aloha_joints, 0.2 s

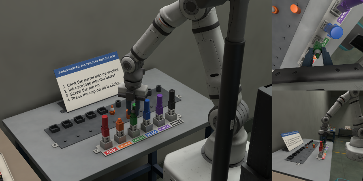R joints -25 15 128 0 37 75, 417 165 115, 0 0 -100, -77 -64 0, 23. Torso joints 490. Base. Camera -820 907 1036, 74 -45 -49, -52 -85 -1
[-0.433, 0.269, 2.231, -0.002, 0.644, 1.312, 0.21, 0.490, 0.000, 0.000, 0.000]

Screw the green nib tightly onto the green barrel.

[-0.434, 0.270, 2.234, -0.007, 0.633, 1.884, 0.15, 0.490, 0.000, 0.000, 0.000]
